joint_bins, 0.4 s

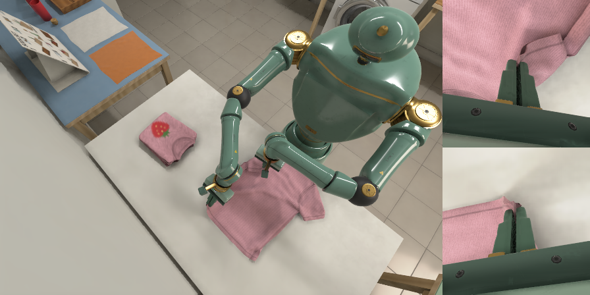R joints 92 9 -86 51 -142 76 27, 738 -90 74, 50 0 -86, 0 -100 0, 3. L joints 92 8 -86 91 -137 113 54, 465 -30 79, 0 -1 -100, 14 -99 1, 3. Torso joints 251. Base. Camera 807 65 948, -28 -31 -91, -70 71 -2

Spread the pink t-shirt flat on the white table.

130 117 127 119 127 130 130 3 125 139 132 146 122 135 159 0 128 128 128 128
